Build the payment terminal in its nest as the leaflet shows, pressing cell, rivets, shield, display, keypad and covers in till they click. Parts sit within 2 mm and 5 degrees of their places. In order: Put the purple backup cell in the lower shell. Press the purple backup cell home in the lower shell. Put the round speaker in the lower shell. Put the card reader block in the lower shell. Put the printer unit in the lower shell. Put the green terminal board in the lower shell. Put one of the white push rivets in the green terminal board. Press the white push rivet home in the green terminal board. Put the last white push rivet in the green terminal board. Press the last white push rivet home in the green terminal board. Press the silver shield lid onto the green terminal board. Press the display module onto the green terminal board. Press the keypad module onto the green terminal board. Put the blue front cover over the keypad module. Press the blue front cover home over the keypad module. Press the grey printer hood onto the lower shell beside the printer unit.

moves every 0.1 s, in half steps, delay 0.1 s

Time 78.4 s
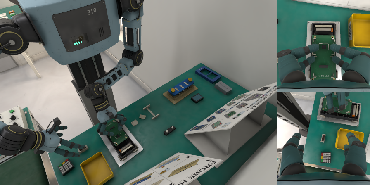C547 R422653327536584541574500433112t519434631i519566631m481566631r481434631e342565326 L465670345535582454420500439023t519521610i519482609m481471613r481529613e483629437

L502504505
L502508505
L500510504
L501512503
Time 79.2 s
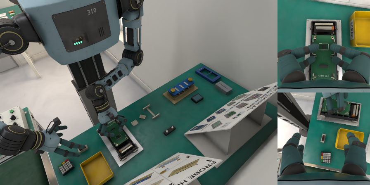C547 R422653327536584541574500433112t519434631i519566631m481566631r481434631e342565326 L465673345535582454421500439023t519521610i519483609m481471613r481529613e483629437

L501510503e492500507
hold
hold
hold
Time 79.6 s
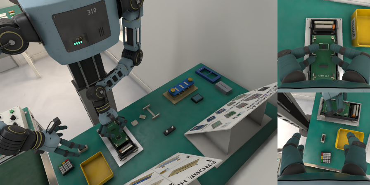C547 R422653328536584541574500433112t519434631i519566631m481566631r481434631e342565326 L465675345535582454421500439023t519521610i519482609m481471613r481529613e483630438

hold
Lt500501501i500498501m500511496r500489496
Lt500505503i500493504m500506499r500495499
Lt500510505i500487506m500499502r500501502
Lt500510505i500486506m500496503r500504503
Li500490504
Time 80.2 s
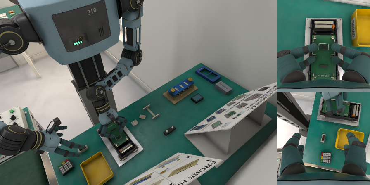C547 R422653328536584541574500433112t519434631i519566631m481566631r481434631e342565326 L465675345535582454420500439032t519526613i519477612m481471614r481529614e482629438

Lm500495502r500505502
Lm500496502
Lt500501500m500496501
Lm500497501
hold
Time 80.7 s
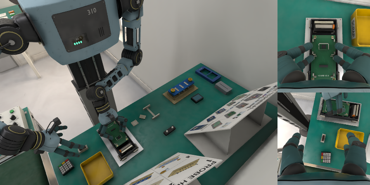C547 R422653328536584541574500433112t519434631i519566631m481566631r481434631e342565326 L465675345535582454420500439049t519533616i519468616m481466617r481533617e482630438

L499500502
Lm500499500
Lr500501500
L501490503498502499500
L501472503m500500499
L501456503m500501499r500500499
L501448503
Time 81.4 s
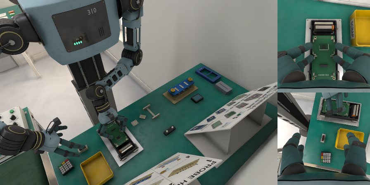C547 R422653327536584541574500433112t519434631i519566631m481566631r481434631e342565326 L465673345535582454420500440049t519533616i519468616m481466617r481534617e482630438

L501456503r500499500
L501472503
L501486503
L501494503500500500500
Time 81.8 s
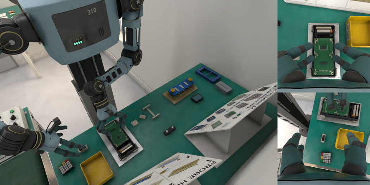C547 R422653328536584541574500433112t519434631i519566631m481566631r481434631e342565326 L465667346534582453420500440049t519533616i519468616m481467616r481533616e482630438

hold
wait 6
Lt500502502i500498502m500499502r500502502
Lt500509508i500490508m500491508r500510508
Lt500521514i500479514m500479514r500521514
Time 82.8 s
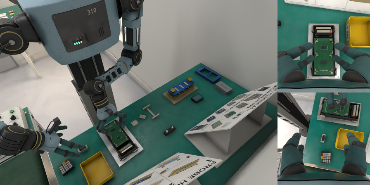C547 R422653327536584541574500433112t519434631i519566631m481566631r481434631e342565326 L465666346534582454420500440050t519533616i519467617m481467616r481533617e482630438

Lt500528512i500475513m500475513r500525513
Lt500523507i500479508m500479508r500521508
Lt500513502i500485503m500485503r500515502
Lt500505500i500491500m500491500r500509500
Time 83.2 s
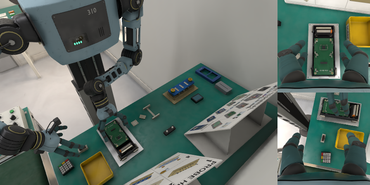C547 R422653327536584541574500433112t519434631i519566631m481566631r481434631e342565326 L465666346534582454420500440102t519561631i519443631m481443631r481557631e482630438

Lt500502500i500495500m500495500
hold
L507498504500504500500t500487500i500512500m500512500r500488500
L520498505500514500500t500487500i500512500
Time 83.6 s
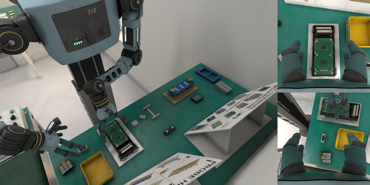C547 R422653327536584541574500433112t519434631i519566631m481566631r481434631e342565326 L465666346534582454420500440112t518566631i519434631m481434631r481566631e482630438

L536498506500526500500t500488500i500511500m500511500r500488500
L546498507498534499500t500489499i500510499m500510499r500489499
L554498510498540499500t500488500i500511500m500511500r500489500e581496531
L557498509498542499500t500488500i500511500m500511500r500488500e588492531
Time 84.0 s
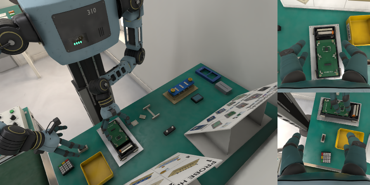C547 R422653327536584541574500433112t519434631i519566631m481566631r481434631e342565326 L469666346529582450414500449088t519551631i519447631m481447631r481552631e487630441

L560498508500544500500t500487500i500512500m500512500r500488500e592486528
L557496509500544500500t500488500i500511500m500511500r500488500e589480529
L558496507500544500500t500488500i500511500m500512500r500488500e588476526
L557496509498544499500t500488500i500512500m500512500r500488500
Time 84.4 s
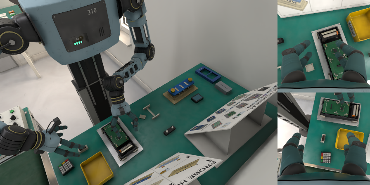C547 R422653328537584541574500433112t519434631i519566631m481566631r481434631e342564326 L477666347517581444405500470059t519535631i519460631m481461631r481539631e501628446

L558496507498544499500t500488500i500512500m500512500r500488500
L560496508499544502500t500489500i500512500m500512500r500488500
L560496508499544502500t500495500i500513500m500512500r500488500
L560496508499544502500t500496500i500506500m500506500r500495500
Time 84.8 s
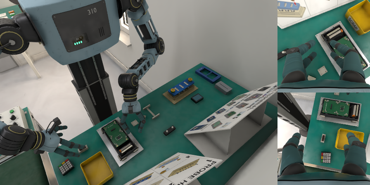C547 R422653328537584541574500433112t519434631i519566631m481566631r481434631e342564326 L486666348504581442400500494032t519521631i519473632m481474631r481525631e514623450

L558496507500544500500i500506500m500506500r500495500
L558498507500544500500t500496499i500504498m500504498r500496498
L558498507500544500500t500493498i500510497m500510497r500490497
L560498508499544502500t500500501i500502500m500501500r500499500
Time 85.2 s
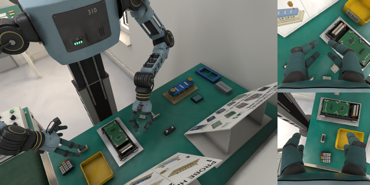C547 R422653328536584541574500433112t519434631i519566631m481566631r481434631e342564326 L494665349490581442402500518020t519517631i519481631m481482631r481518631e526616452

L560496508499544502500t500502501e561444497
L561496506499544502500e554446494
L561496506497544501500
L559496505497544501500i500499500
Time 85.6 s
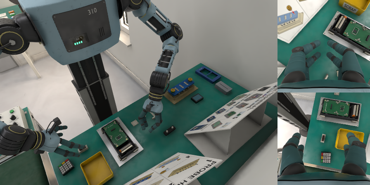C547 R422653328536584541574500433112t519434631i519566631m481566631r481434631e342564326 L503665350476581446409500540016t519517631i519484631m481484631r481516631e535608452

L558496507499544502500
L556496506500544500500
L556496506500544500500
L557498504499544502500
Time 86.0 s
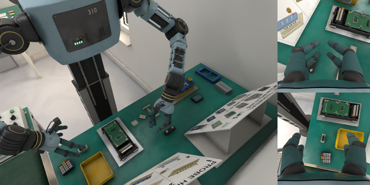C547 R422653328536584541574500433112t519434631i519566631m481566631r481434631e342564326 L512665350464581453421500561018t519517631i519483631m481483631r481517631e540602450

L551504503499540502500
L539512504499532502500
L526516503498522499500
hold
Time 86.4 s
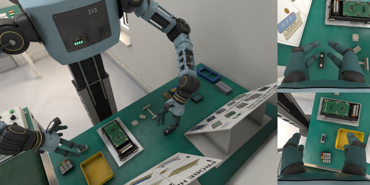C547 R422653328536584541574500433112t519434631i519566631m481566631r481434631e342564326 L520666351454580462436500577018t519517631i519483631m481483631r481517631e541601446

L505506503
hold
L501500503500500500500
L499500502
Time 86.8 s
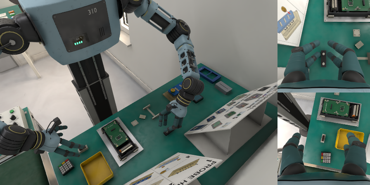C547 R422653328536584541574500433112t519434631i519566631m481566631r481434631e342564326 L522667351452580464440500580018t519517631i519483631m481483631r481517631e541602445

L499500502
L499508502
L499522502
L499536502
L499546502
